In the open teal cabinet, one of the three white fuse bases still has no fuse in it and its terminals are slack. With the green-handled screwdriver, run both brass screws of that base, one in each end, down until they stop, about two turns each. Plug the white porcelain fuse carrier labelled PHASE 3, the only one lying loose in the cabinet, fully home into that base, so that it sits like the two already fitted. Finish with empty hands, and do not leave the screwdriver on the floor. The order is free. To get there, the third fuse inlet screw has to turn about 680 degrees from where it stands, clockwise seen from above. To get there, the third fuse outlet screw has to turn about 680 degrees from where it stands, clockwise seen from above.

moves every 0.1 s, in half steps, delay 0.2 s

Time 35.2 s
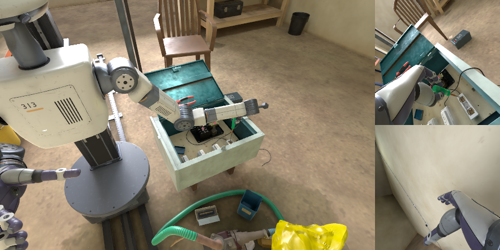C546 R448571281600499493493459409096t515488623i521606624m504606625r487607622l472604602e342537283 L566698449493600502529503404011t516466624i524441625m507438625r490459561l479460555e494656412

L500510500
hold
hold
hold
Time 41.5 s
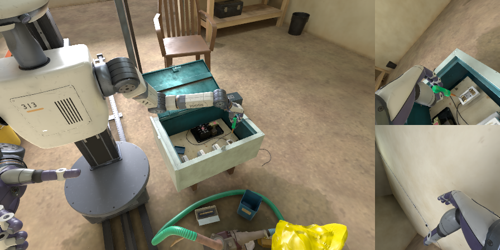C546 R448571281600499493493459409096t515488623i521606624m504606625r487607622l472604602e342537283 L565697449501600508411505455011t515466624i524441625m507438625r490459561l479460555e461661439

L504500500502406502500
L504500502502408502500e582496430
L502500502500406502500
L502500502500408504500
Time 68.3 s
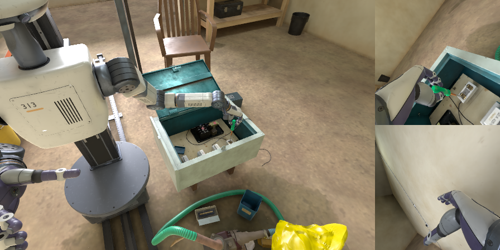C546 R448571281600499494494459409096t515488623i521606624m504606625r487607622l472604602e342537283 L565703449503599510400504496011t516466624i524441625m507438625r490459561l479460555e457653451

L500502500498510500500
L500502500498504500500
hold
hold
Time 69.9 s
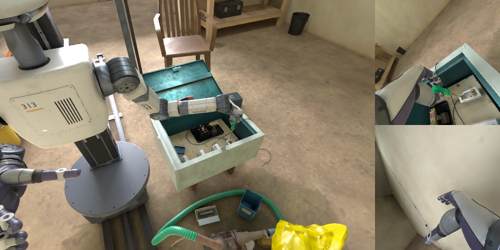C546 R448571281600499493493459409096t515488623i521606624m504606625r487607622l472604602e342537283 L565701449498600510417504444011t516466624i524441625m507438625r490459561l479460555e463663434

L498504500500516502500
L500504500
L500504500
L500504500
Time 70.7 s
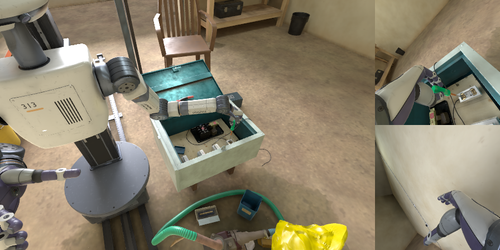C546 R448571281600499493493459409096t515488623i521606624m504606625r487607622l472604602e342537283 L565703449498599510413504450011t516466624i524441625m507438625r490459561l479460555e462662436

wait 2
L500496500
L500490500
L502490500500508498500
L502494498500514498500
L500500498500510500500
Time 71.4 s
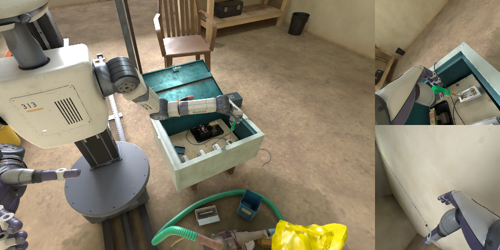C546 R448571281600499493494459409096t515488623i521606624m504606625r487607622l472604602e342537283 L565701449498599510413503450011t516466624i524441625m507438625r490459561l479460555e461662436

L500504498
L500506500500502500500
L500506500
L500504500
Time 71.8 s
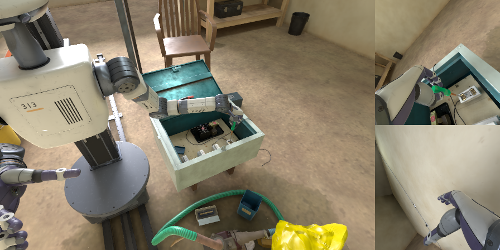C546 R448571281600499493494459409096t515488623i521606624m504606625r487607622l472604602e342537283 L565701448499599510410504456011t516466624i524441625m507438625r490459561l479460555e461662437

L500504500
hold
hold
L500502500
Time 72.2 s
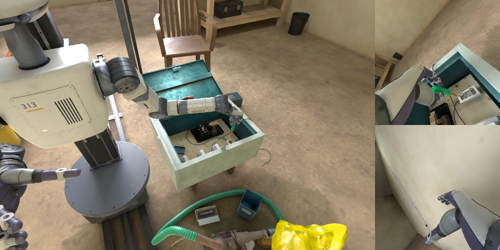C546 R448571281600499493493459409096t515488623i521606624m504606625r487607622l472604602e342537283 L565702449500599510410504456011t516466624i524441625m507438625r490459561l479460555e461662437

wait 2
L500502500500504500500
L498502502500510500500
L498502502500520500500
L498502502500526500500
L498502500500530500500
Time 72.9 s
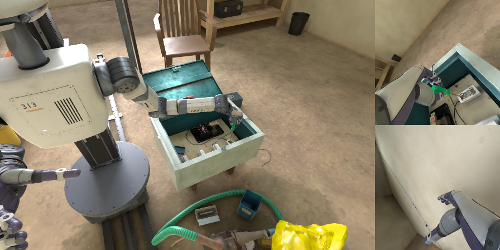C546 R448571281600499493493459409096t515488623i521606624m504606625r487607622l472604602e342537283 L565703449500599510408504461011t516466624i524441625m507438625r490459561l479460555e460661438

L498502502500530500500
L500502502500532500500
L500502502500530500500
L500502500500524500500
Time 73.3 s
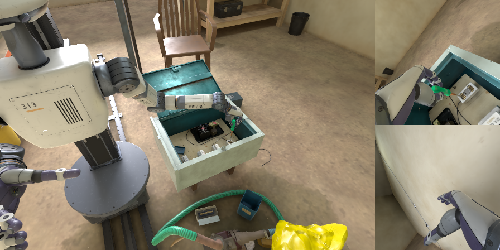C546 R448571281600499494494459409096t515488623i521606624m504606625r487607622l472604602e342537283 L565703449502599510401504484011t516466624i524441625m507438625r490459561l479460555e457657446

L500502500498514500500
L500502500498508500500
hold
hold
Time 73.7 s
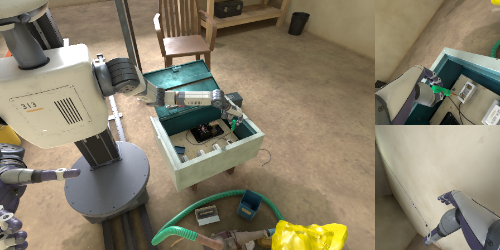C546 R448571281600499493493459409096t515488623i521606624m504606625r487607622l472604602e342537283 L565703449504599510400504496011t516466624i524441625m507438625r490459561l479460555e457654450

L500494500
L500488500500498500500
L500488500500488500500
L500494500500474500500
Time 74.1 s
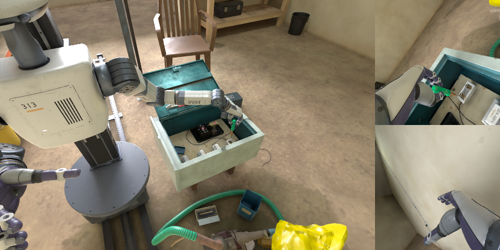C546 R448571281600499493494459409096t515488623i521606624m504606625r487607622l472604602e342537283 L565702449504599509400504496011t516466624i524441625m507438625r490459561l479460555e457653451

L502500498500452500500
L502500498500434500500
L502498498500424500500
L502498498502426500500e542528431
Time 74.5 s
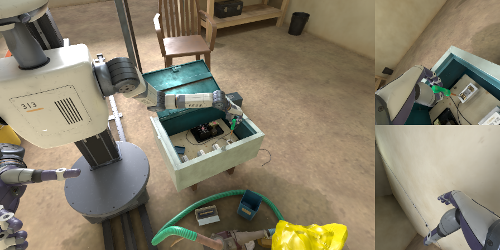C546 R448571281600499493493459409096t515488623i521606624m504606625r487607622l472604602e342537283 L565701449501600510404504472011t516466624i524441625m507438625r490459561l479460555e458657445

L504500498502440500500
L502500500502462500500
L500500500500492502500
L500502500500514502500
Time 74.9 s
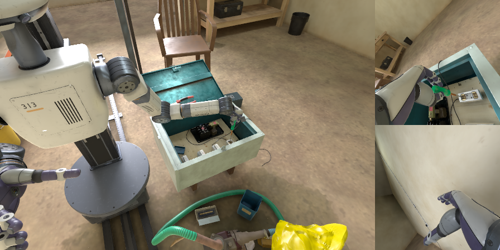C546 R448571281600499493493459409096t515488623i521606624m504606625r487607622l472604602e342537283 L565701449497600509428504430011t516466624i524441625m507438625r490459561l479460555e466664430

L500504502502516500500
L500506500
L500506500500502500500
L500504500
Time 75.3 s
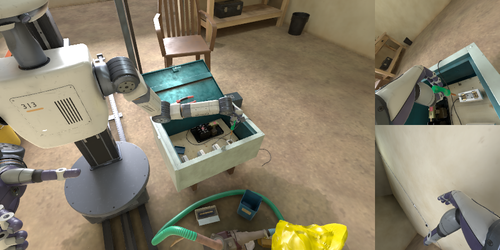C546 R448571281600499493494459409096t515488623i521606624m504606625r487607622l472604602e342537283 L565702449497599510424504436011t516466624i524441625m507438625r490459561l479460555e465664432

L500504500
hold
L500502500
hold
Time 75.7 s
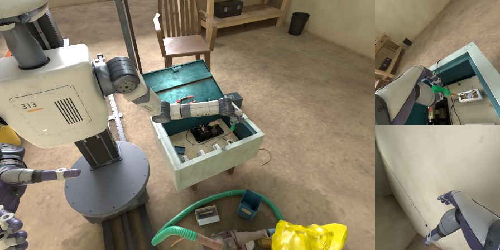C546 R448571281600499493493459409096t515488623i521606624m504606625r487607622l472604602e342537283 L565702449497599510423504436011t516466624i524441625m507438625r490459561l479460555e465664432

hold
L500502498500504500500
L500502498500508500500
L498502498500514500500
L498502500500518500500
L500502500500522500500
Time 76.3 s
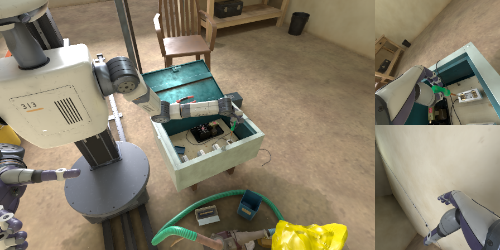C546 R448571281600499493493459409096t515488623i521606624m504606625r487607622l472604602e342537283 L565703448498599510420504440011t516466624i524441625m507438625r490459561l479460555e464663433

L500502500500522500500
L500502500500522500500
L500502500498522500500
L500502500498522500500
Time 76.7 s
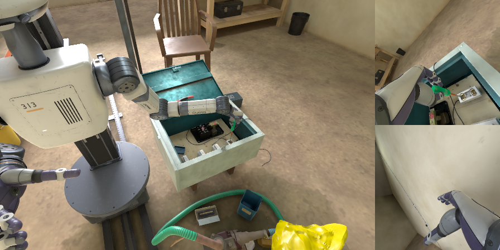C546 R448571281600499493493459409096t515488623i521606624m504606625r487607622l472604602e342537283 L565703448499599511412504453011t516466624i524441625m507438625r490459561l479460555e461662437

L498502500500522500500
L500502500500518500500
L500502500500510500500
L500502500500504500500
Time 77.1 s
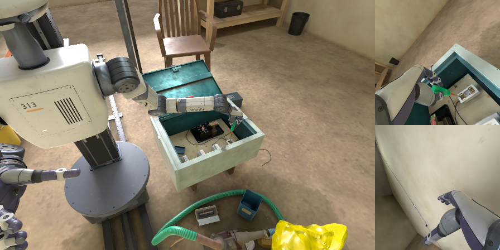C546 R448571281600499493493459409096t515488623i521606624m504606625r487607622l472604602e342537283 L565703448500599511406504467011t516466624i524441625m507438625r490459561l479460555e459660441

L500502500500502500500
hold
hold
L500494500
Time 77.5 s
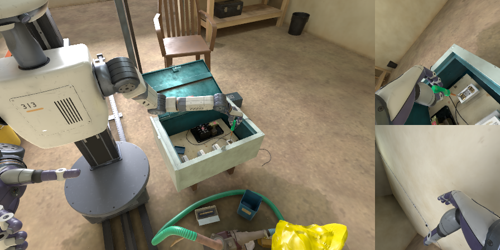C546 R448571281600499493493459409096t515488623i521606624m504606625r487607622l472604602e342537283 L565703448501599511405504469011t516466624i524441625m507438625r490459561l479460555e459659442

L500488500500498500500
L500490500500492500500
L500494500500480500500
L502498500500464500500
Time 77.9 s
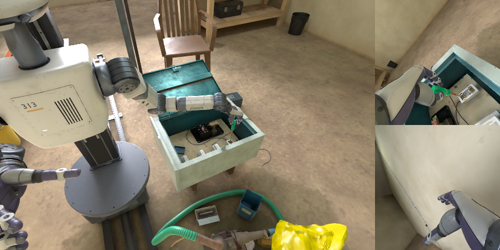C546 R448571281600499493493459409096t515488623i521606624m504606625r487607622l472604602e342537283 L565701448500599510406504467011t516466624i524441625m507438625r490459561l479460555e459659442

L502500500500452500500
L502500500500458500500
L500500500500472500500
L500500502502494500500
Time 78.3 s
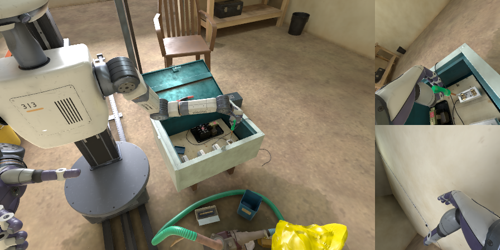C546 R448571281600499493493459409096t515488623i521606624m504606625r487607622l472604602e342537283 L565701448498600510417504444011t516466624i524441625m507438625r490459561l479460555e462662436

L500502500502508500500
L498502500500510500500
hold
L500500500
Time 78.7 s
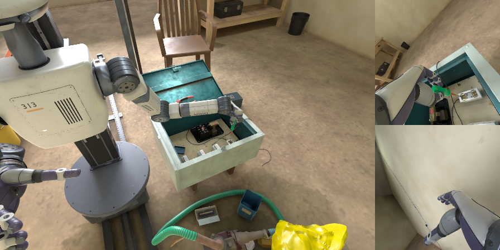C546 R448571281600499493494459409096t515488623i521606624m504606625r487607622l472604602e342537283 L565701448498599510419504441011t516466624i524441625m507438625r490459561l479460555e463663433

hold
hold
hold
L500500502
L500502502
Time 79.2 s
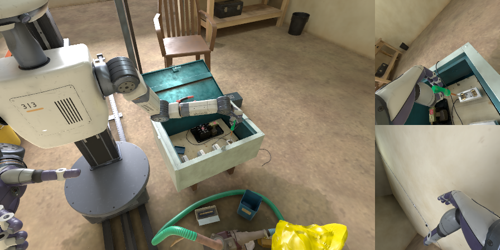C546 R448571281600499493493459409096t515488623i521606624m504606625r487607622l472604602e342537283 L565702448498599510418504442011t516466624i524441625m507438625r490459561l479460555e463663433

L500504502
L500504500
L500504500
L498504500
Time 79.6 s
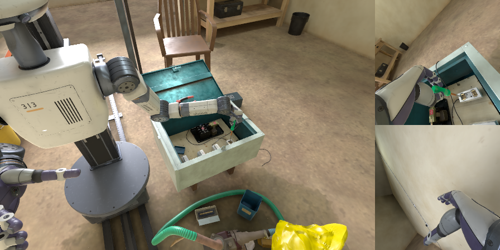C546 R448571281600499493493459409096t515488623i521606624m504606625r487607622l472604602e342537283 L565702449498599510418504442011t516466624i524441625m507438625r490459561l479460555e463663433

hold
L500502500
hold
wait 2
L500502500500504500500
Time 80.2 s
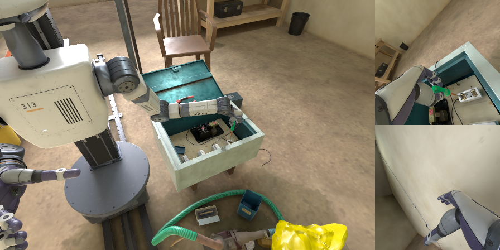C546 R448571281600499493493459409096t515488623i521606624m504606625r487607622l472604602e342537283 L565703449498599510418504442011t516466624i524441625m507438625r490459561l479460555e463663433

L500502500500508500500
L498502502500514500500e489492522
L498502502500520500500
L498502500500522500500
L500502500500522500500
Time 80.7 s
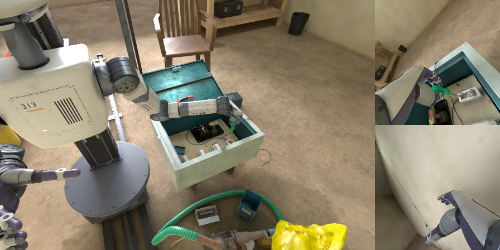C546 R448571281600499493493459409096t515488623i521606624m504606625r487607622l472604602e342537283 L565703449498599510415504447011t516466624i524441625m507438625r490459561l479460555e462663435

L500502502500522500500
L500502502500522500500
L500502500500522500500
L500502500500522500500
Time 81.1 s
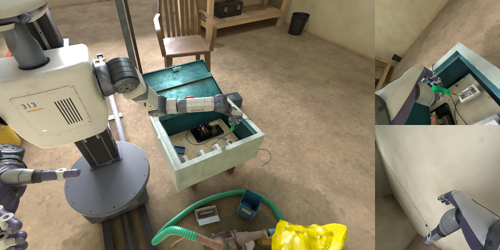C546 R448571281600499493493459409096t515488623i521606624m504606625r487607622l472604602e342537283 L565703449500599511407504463011t516466624i524441625m507438625r490459561l479460555e459660442

L500502502500518500500
L500502500498512500500
hold
L500502500
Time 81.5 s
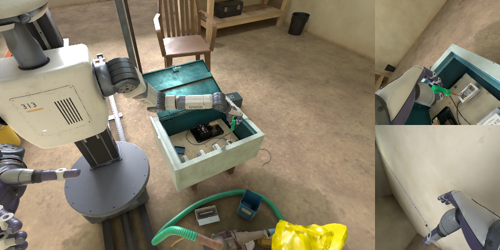C546 R448571281600499493493459409096t515488623i521606624m504606625r487607622l472604602e342537283 L565703449502599511403504476011t516466624i524441625m507438625r490459561l479460555e458657445

hold
hold
L498496500
L500490500500498500500
L502490500500488500500
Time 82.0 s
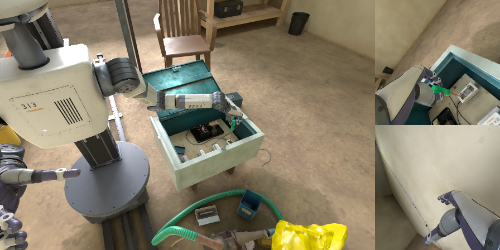C546 R448571281600499493493459409096t515488623i521606624m504606625r487607622l472604602e342537283 L565703449502599510403504477011t516466624i524441625m507438625r490459561l479460555e457657446

L502492498500476500500
L502498498500454500500
L502500498500440500500
L502500498502446500500
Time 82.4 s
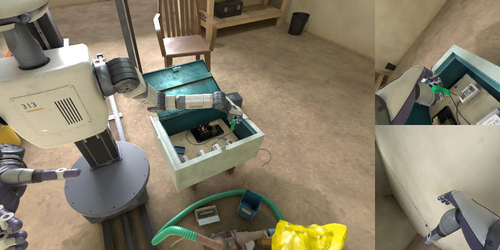C546 R448571281600499493493459409096t515488623i521606624m504606625r487607622l472604602e342537283 L565701449500600510406504466011t516466624i524441625m507438625r490459561l479460555e459660441

L502498498502462500500
L500500500502488500500
L500502500500506500500
L498504500500510500500
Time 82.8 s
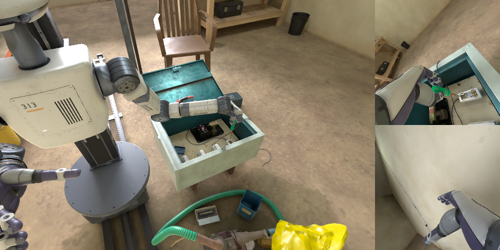C546 R448571281600499493493459409096t515488623i521606624m504606625r487607622l472604602e342537283 L565701448497600510422504437011t516466624i524441625m507438625r490459561l479460555e464663433

hold
L500500500
hold
hold
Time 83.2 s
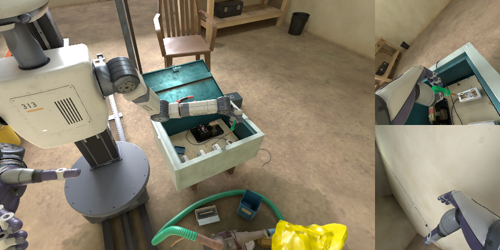C546 R448571281600499493494459409096t515488623i521606624m504606625r487607622l472604602e342537283 L565702448498600510419504441011t516466624i524441625m507438625r490459561l479460555e463663434

hold
L502500500
L504500498
L504502498
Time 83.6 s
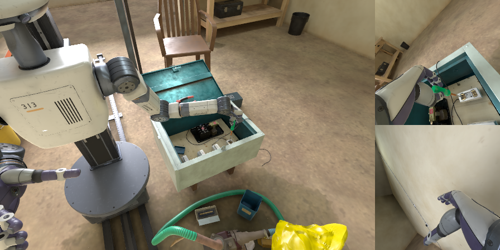C546 R448571281600499493493459409096t515488623i521606624m504606625r487607622l472604602e342537283 L565702449498599510419504441011t516466624i524441625m507438625r490459561l479460555e463663434

L502504498
L500504500
L500504500
L500504500
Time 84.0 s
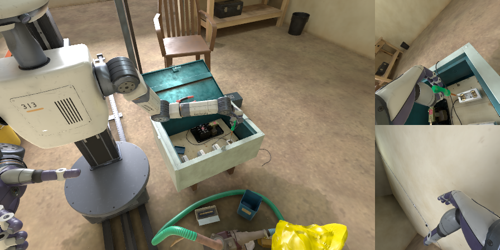C546 R448571281600499493493459409096t515488623i521606624m504606625r487607622l472604602e342537283 L565702448498599510419504441011t516466624i524441625m507438625r490459561l479460555e463663433

L500504500
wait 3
L498504500500504502500
L498504500500508502500
L498502502500514500500
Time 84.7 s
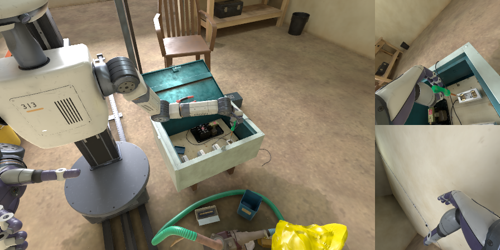C546 R448571281600499493493459409096t515488623i521606624m504606625r487607622l472604602e342537283 L565703448498599510419504441011t516466624i524441625m507438625r490459561l479460555e463663433

L498502502500520500500
L498502502500524500500
L498502500500524500500
L498502500500522500500
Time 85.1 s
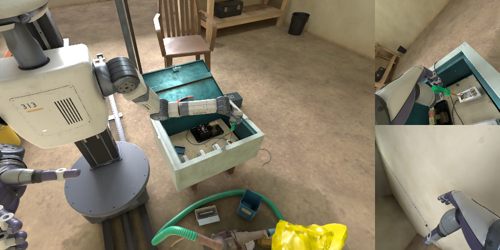C546 R448571281600499493493459409096t515488623i521606624m504606625r487607622l472604602e342537283 L565703448499599510413504451011t516466624i524441625m507438625r490459561l479460555e461662437

L500502500500522500500
L500502500498518500500
L500502500498512500500
hold
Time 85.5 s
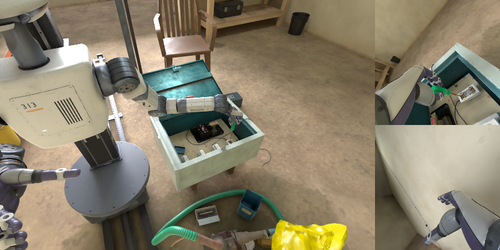C546 R448571281600499493493459409096t515488623i521606624m504606625r487607622l472604602e342537283 L565703449500599511407504464011t516466624i524441625m507438625r490459561l479460555e459660440

L500502500500502500500
hold
hold
L500492500
L500484500500498500500
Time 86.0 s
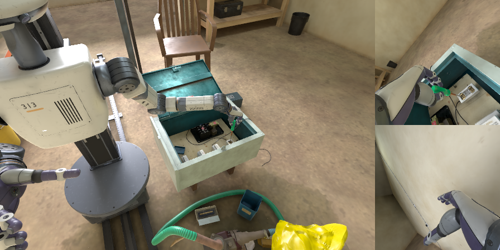C546 R448571281600499493493459409096t515488623i521606624m504606625r487607622l472604602e342537283 L565703448501599510405504469011t516466624i524441625m507438625r490459561l479460555e459659442

L504486500500488500500e512498498
L508492498500472502500
L512498500500446506500
L512500502500424506500
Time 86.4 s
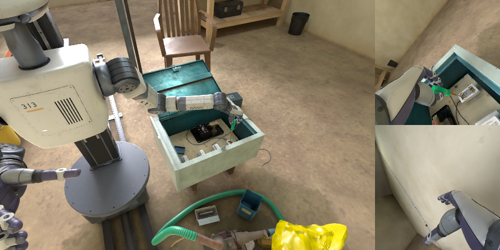C546 R448571281600499493493459409096t515488623i521606624m504606625r487607622l472604602e342537283 L565701449500599510406504466011t516466624i524441625m507438625r490459561l479460555e459659442

L512500506498412504500
L510500508498410504500
L508498510498408504500
L504498512498408504500e586476448
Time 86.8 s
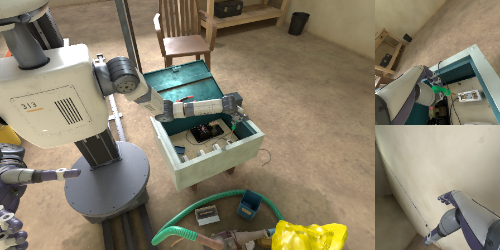C546 R448571281600499493493459409096t515488623i521606624m504606625r487607622l472604602e342537283 L567701449492600506439500421011t516466624i524441625m507438625r490459561l479460555e475662427

L500498514496410504500
L496498516496410504500
L494500514496410502500
L490500512496414500500
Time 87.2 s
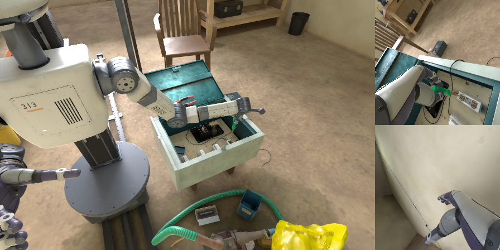C546 R448571281600499493493459409096t515488623i521606624m504606625r487607622l472604602e342537283 L567701451489599496499496400011t516466624i524441625m507438625r490459561l479460555e492656417

L490500508498432500500
L494500504498456502500
L498502502498484502500
L500502502500502500500
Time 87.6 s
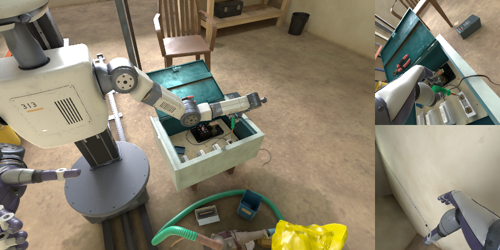C546 R448571281600499493493459409096t515488623i521606624m504606625r487607622l472604602e342537283 L566701453493599488551493414011t516466624i524441625m507438625r490459561l479460555e502648414

hold
L500500500500504500500
hold
hold
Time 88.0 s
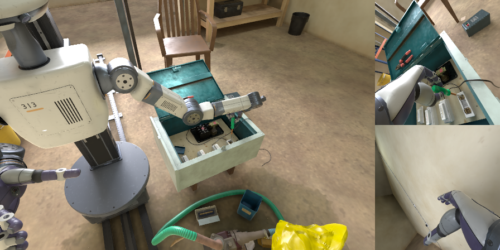C546 R448571281600499493493459409096t515488623i521606624m504606625r487607622l472604602e342537283 L566701453493599488553493415011t516466624i524441625m507438625r490459561l479460555e502648414

L498500500
L496500498
L496502498
L498504500
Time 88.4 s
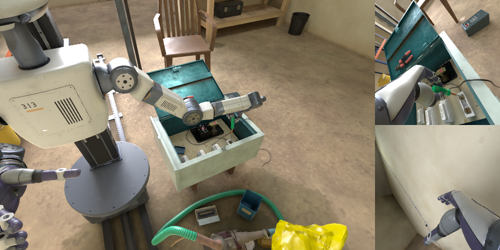C546 R448571281600499493493459409096t515488623i521606624m504606625r487607622l472604602e342537283 L565701453493599488552493415011t516466624i524441625m507438625r490459561l479460555e502649414

L500506500
L500506500
L500504500
L500504500
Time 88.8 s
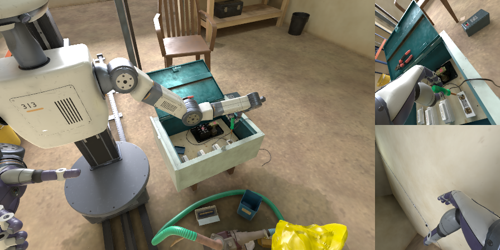C546 R448571281600499493493459409096t515488623i521606624m504606625r487607622l472604602e342537283 L565702453493599488552493415011t516466624i524441625m507438625r490459561l479460555e501649414

hold
L500502500
L500502500
hold
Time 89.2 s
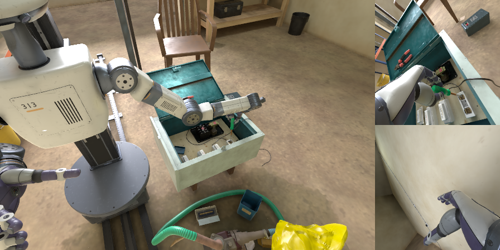C546 R448571281600499493493459409096t515488623i521606624m504606625r487607622l472604602e342537283 L565703453493599488552493415011t516466624i524441625m507438625r490459561l479460555e502649414

hold
L504502500500530500500
L510502500500560500500
L512502498500574500500
L512502496500576500500
L510502494500576500500e443532532
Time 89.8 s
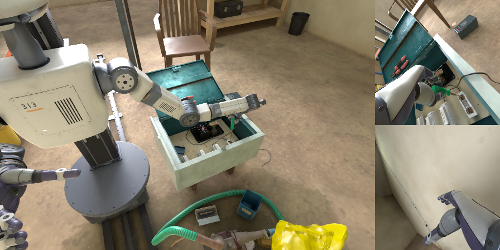C546 R448571281600499493493459409096t515488623i521606624m504606625r487607622l472604602e342537283 L566703453490599490528493404011t516466624i524441625m507438625r490459561l479460555e495654416

L508502492500576500500e443526538
L508502492500574498500
L508502492498572498500
L506502494498560500500
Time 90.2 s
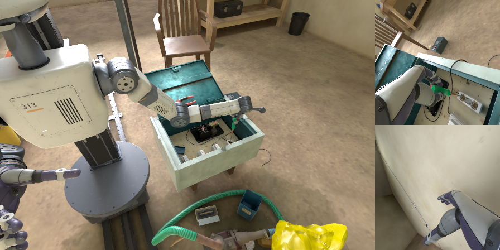C546 R448571281600499494494459409096t515488623i521606624m504606625r487607622l472604602e342537283 L568703452486599497473493404011t516466624i524441625m507438625r490459561l479460555e484660423

L504502494500548500500
L502502494500540500500
L502502494498538498500
L502502494498538498500
